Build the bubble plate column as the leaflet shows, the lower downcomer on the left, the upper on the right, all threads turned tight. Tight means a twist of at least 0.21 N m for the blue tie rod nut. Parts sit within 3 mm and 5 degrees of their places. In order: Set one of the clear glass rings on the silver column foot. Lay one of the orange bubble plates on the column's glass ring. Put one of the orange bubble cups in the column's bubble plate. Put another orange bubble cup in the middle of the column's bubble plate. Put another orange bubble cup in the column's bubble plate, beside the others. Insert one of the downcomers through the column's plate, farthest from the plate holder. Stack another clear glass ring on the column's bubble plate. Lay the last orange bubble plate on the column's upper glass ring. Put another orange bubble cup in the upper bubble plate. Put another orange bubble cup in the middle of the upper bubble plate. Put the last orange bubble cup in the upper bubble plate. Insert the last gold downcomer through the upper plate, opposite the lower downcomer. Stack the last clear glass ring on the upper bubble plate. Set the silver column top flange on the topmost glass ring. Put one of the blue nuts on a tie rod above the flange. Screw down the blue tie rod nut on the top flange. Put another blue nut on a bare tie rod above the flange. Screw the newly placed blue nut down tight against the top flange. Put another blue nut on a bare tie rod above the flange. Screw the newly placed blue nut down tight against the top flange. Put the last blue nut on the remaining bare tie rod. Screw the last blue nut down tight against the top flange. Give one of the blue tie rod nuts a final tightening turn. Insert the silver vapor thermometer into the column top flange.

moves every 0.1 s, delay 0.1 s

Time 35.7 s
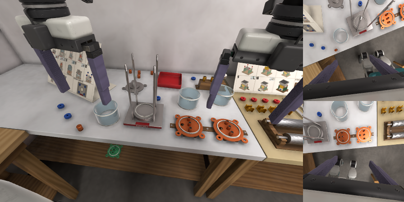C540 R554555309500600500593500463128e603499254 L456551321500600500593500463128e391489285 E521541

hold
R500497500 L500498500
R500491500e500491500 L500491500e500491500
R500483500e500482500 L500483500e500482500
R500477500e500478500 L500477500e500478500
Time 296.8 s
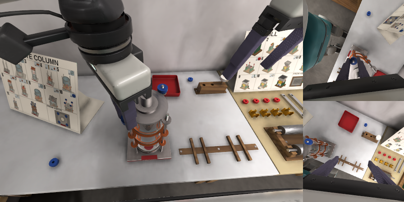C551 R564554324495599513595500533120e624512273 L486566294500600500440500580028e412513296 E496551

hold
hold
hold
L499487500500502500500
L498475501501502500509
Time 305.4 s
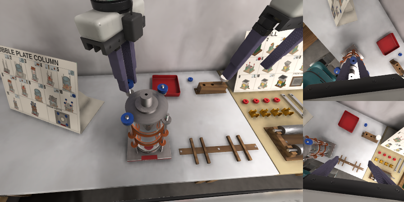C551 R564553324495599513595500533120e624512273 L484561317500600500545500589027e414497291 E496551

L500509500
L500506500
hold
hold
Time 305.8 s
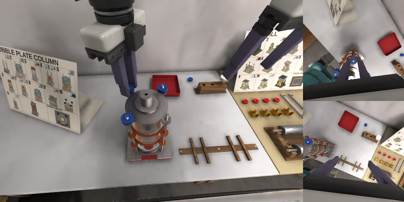C551 R564553324495599513595500533120e624512273 L484564317500600500545500589027e414498291 E496551

L500502501500524500500e500502501
L500502501500549500500
L500502501500557500500
L500502501500558500500
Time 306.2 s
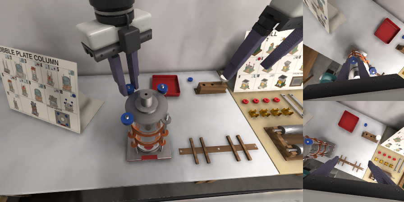C551 R564553324495599513595500533120e624512273 L484564317500600500586501551027e414501293 E496551

L500502501500558500500e498512505
L500502501500558499500
L500502501500558499500
L501502501500558500500e500512505
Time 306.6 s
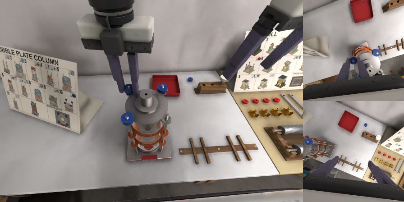C551 R564553324495599513595500533120e624512273 L484564317500600500594500466027e413507295 E496551

L501502501500559500500
L501502501500559499500
L501502501500558500500e502510504
L501502501500558500500
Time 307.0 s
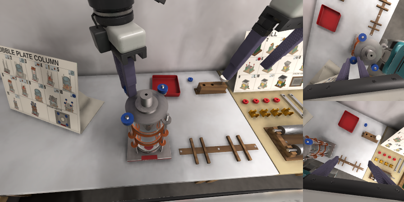C551 R564554324495599513595500533120e624512273 L484564317499600500534501406027e414512297 E496551

L501502501499558499500e501508503
L501502501500558500500e499498499
L501502501500558500500
L501502500499559500500e501506502
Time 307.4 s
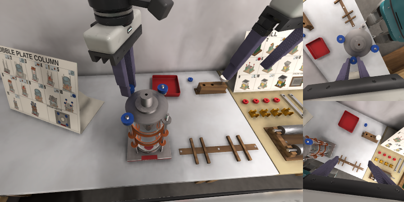C551 R564554324495599513595500533120e624512273 L484564317500600500449500414027e414513297 E496551

L501502500500559500500e499498499
L501502500500558500500e499498499
L501502500499558500500e501502501
L501502500500558500500e501498500
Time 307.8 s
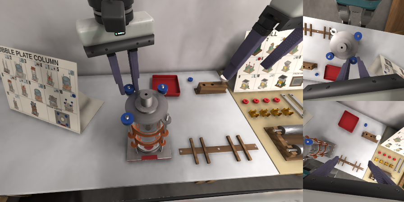C551 R564553324495599513595500533120e624512273 L484564317500600500401500484027e414513297 E496551

L501502500500558500500
L500502500500559500500e501506502
L500502500500559500500
L500502500500554500510
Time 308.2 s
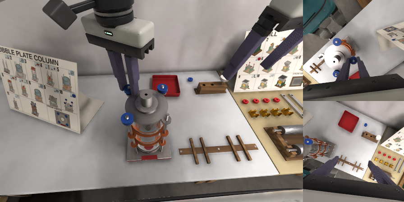C551 R564554324495599513595500533120e624512273 L484564317500600500425500566027e414515298 E496551

L500502500500534500500
hold
hold
L500500500500496500500
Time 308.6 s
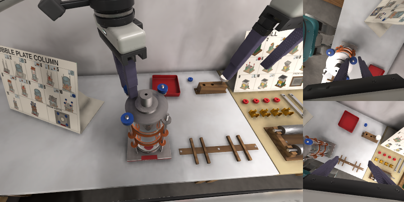C551 R564553324495599513595500533120e624512273 L484565317500600500448500585037e414517299 E496551

L500499500500476500500e499493498
L500499500500454500500
L500500500500444500500e499491497
L500500500500442500500
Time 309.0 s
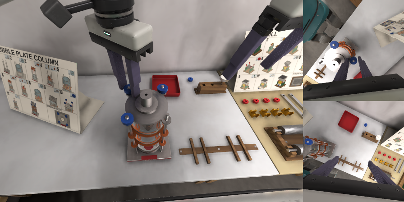C551 R564554324495599513595500533120e624512273 L485565317500600500410500543037e414514298 E496551

L500500500500442500500e499488496
L500500500500442500500
L500500500500442500500
L500500500500442500500e500488495
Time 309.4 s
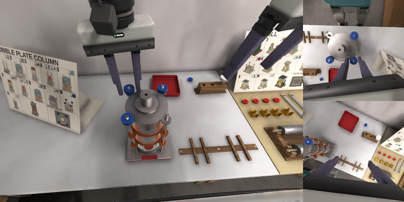C551 R564554324495599513595500533120e624512273 L485565317500600500410500457037e414510296 E496551

L500500500500442500500
L500499500500442500500
L500500500500442500500e500487495
L500500500500442500500
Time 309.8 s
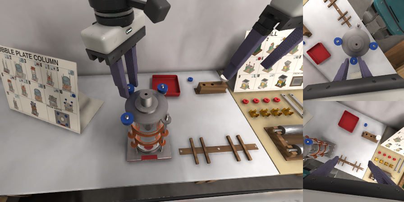C551 R564553324495599513595500533120e624512273 L484565317500600500477500403037e414504294 E496551

L500500499500443500500e501487494
L500500500500443500500
L500500500500442500500e502486493
L500500500500442500500
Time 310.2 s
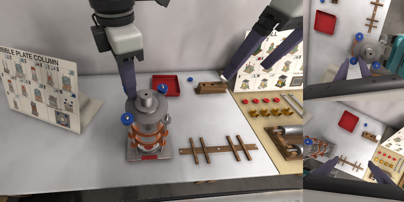C551 R564554324495599513595500533120e624512273 L484565317499600500560501420037e414498291 E496551

L500500500500442500500e503485492
L500500500500442499500
L500499500500442499500e504485491
L500500500500442500500
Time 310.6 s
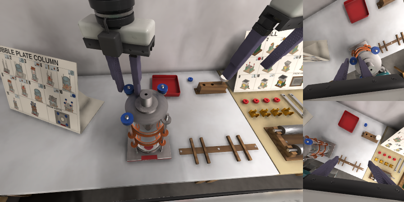C551 R564553324495599513595500533120e624512273 L484565317500600500600500497037e416491287 E496551

L500500500500442500500
L500500500500443500500e507484490
L500500500500443500500
L500500500500442500500e509483488
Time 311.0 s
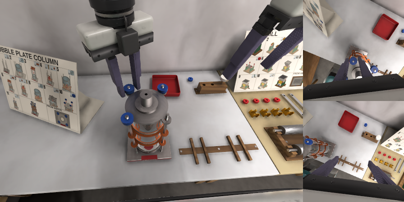C551 R564553324495599513595500533120e624512273 L484565317499600500566500575037e419485283 E496551

L500500500500442500500
L500499500500446500478
L500500500500467500500e507489492
L500500500500489500500
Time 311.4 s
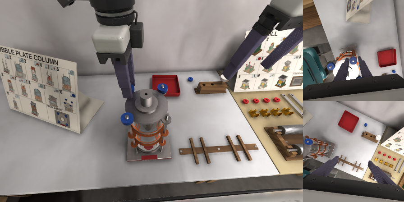C551 R564553324495599513595500533120e624512273 L484565317499600500499500600037e423479279 E496551

hold
hold
hold
hold
hold
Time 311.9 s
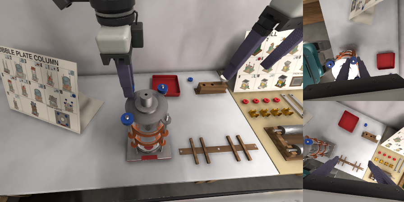C551 R564554324495599513595500533120e624512273 L484565317499600500498500600028e423479279 E496551

L500501500500525500500
L500501500500549500500
L500501500500557499500e488516511
L500501501500558499500
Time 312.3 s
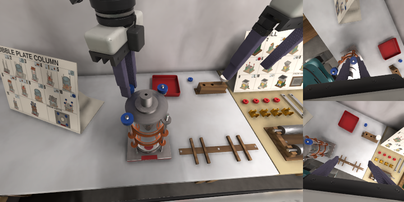C551 R564554324495599513595500533120e624512273 L484565317500600500553500585028e420483282 E496551

L500501501500558500500
L500500501500558500500e493516510
L500500501500558499500
L500500501500558500500e494515509
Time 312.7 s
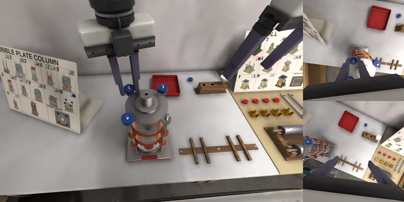C551 R564553324495599513595500533120e624512273 L484565317500600500599500512028e416491287 E496551

L500500501500558500500
L501500501500558500500e496514508
L501500501500558500500
L501500501500558500500e497514507
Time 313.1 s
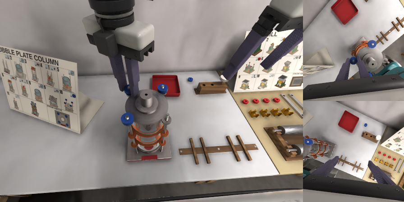C551 R564554324495599513595500533120e624512273 L484565317499600500572501431028e414498291 E496551

L501500501500558500500
L501500501500558500500e499513506
L501500501500558500500
L501500501500558500500e499512505
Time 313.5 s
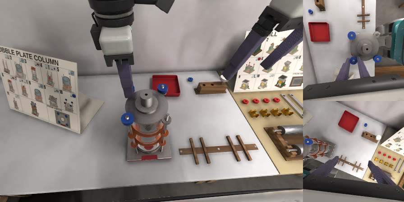C551 R564554324495599513595500533120e624512273 L484565317499600500492500400028e414504294 E496551

L501500500499558499500
L501500500499558500500e500512505
L501500500500558500500
L501500500500558500500e501510504
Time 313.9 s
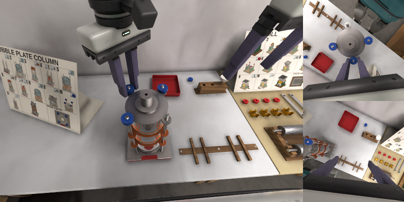C551 R564553324495599513595500533120e624512273 L484565317500600500418500443028e413509296 E496551

L501500500499558500500
L501500500500558500500e502509504
L500500500500558500500
L500501500500558500500e501509503
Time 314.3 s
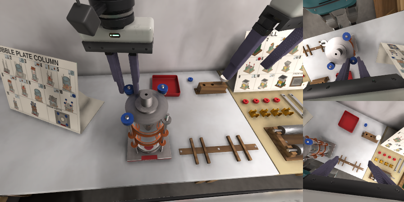C551 R564554324495599513595500533120e624512273 L484565317500600500404500528028e414514297 E496551

L500500500500558500500
L500500500500554500510
L500500500500533500508
L500500500500511500500
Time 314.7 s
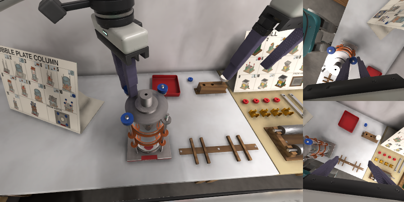C551 R564554324495599513595500533120e624512273 L484565317500600500447500585036e414517299 E496551

hold
L500501500500496500500
L500501500500475500500e499493498
L500500500500453500500
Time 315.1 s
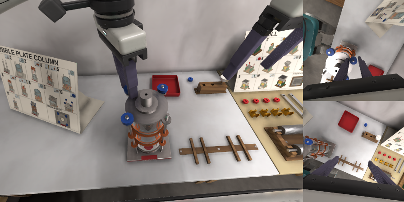C551 R564554324495599513595500533120e624512273 L485565317500600500435500576036e414516298 E496551

L500499500500444500500
L500500500500443500500e499489496
L500500500500442500500
L500500500500442500500
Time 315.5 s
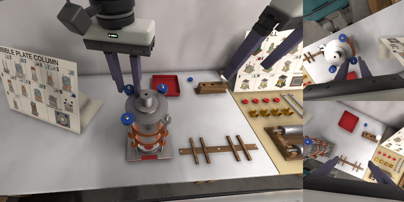C551 R564553324495599513595500533120e624512273 L485565317500600500400500500036e414512297 E496551

L500500500500442500500e499489496
L500500500500442500500
L500500500500442500500e499488495
L500500500500442500500
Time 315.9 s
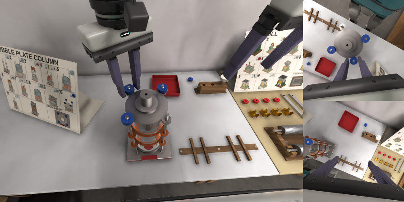C551 R564553324495599513595500533120e624512273 L485565317500600500437500422036e414507295 E496551

L500499500500442500500e500487495
L500500500500442500500
L500500500500442500500e501487494
L500500499500443500500
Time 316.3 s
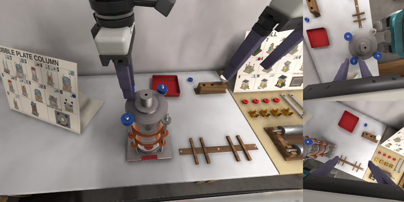C551 R564554324495599513595500533120e624512273 L484565317500600500521500402036e414502293 E496551

L500499500500443500500e502486493
L500500500500442500500
L500500500500442500500
L500500500500442500500e503485492
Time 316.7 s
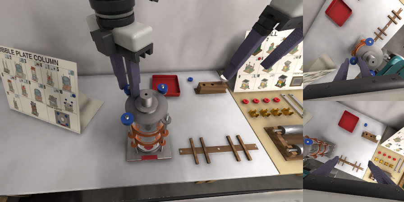C551 R564553324495599513595500533120e624512273 L484565317499600500589501454036e415496290 E496551

L500500500500442500500
L500500500500442500500e504484491
L500500500500442499500
L500499500500443500500e506484490
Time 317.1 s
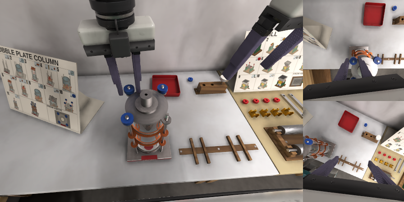C551 R564554324495599513595500533120e624512273 L484565317500600500592500540036e417489286 E496551

L500500500500443500500
L501500500501442500500e509483488
L500500499500442500500
L500499500500446500478e510485488
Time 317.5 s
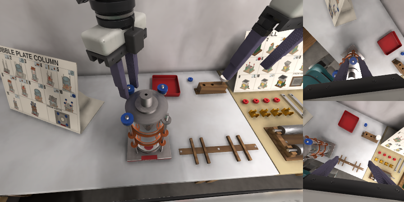C551 R564554324495599513595500533120e624512273 L484565317499600500527500596036e421482281 E496551

L500500501500467500500
L500500500500489500500
hold
hold
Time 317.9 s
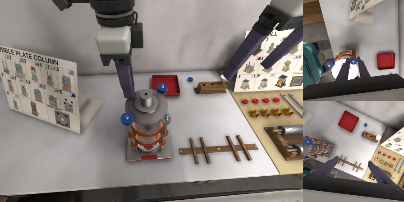C551 R564553324495599513595500533120e624512273 L484565317500600500498500600029e423479279 E496551

hold
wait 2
L500500500500525500500
L500500500500549500500e490513510
L500500500500557499500
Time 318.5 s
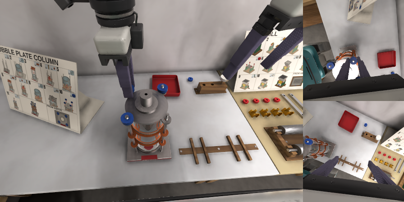C551 R564553324495599513595500533120e624512273 L484565317499600500524500597029e420482282 E496551

L500500501500558499500e490516511
L500500501500558500500
L500500501500557500500
L500500501500557500500e494515509
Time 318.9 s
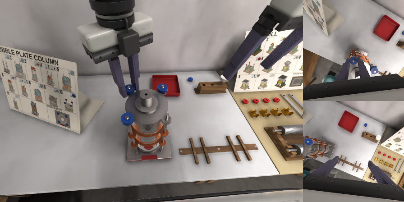C551 R564553324495599513595500533120e624512273 L484565317499600500590501543029e416490287 E496551

L500500501500558500500
L500500501500558500500e496515508
L501500501500558500500
L501500501500558500500e497514507
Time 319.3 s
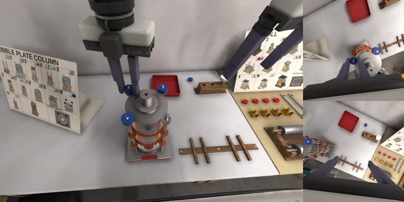C551 R564553324495599513595500533120e624512273 L484565317499600500591501458029e414497290 E496551

L501500501500558500500
L501500501499558500500e498513506
L501500501499558500500
L501500501500558500500e499512506
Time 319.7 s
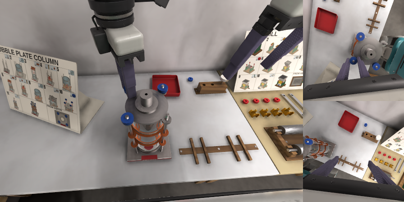C551 R564553324495599513595500533120e624512273 L484565317499600500525500403029e414502293 E496551

L501500501500558499500
L501500500500558499500e499510504
L501500500500558500500
L501500500500558500500
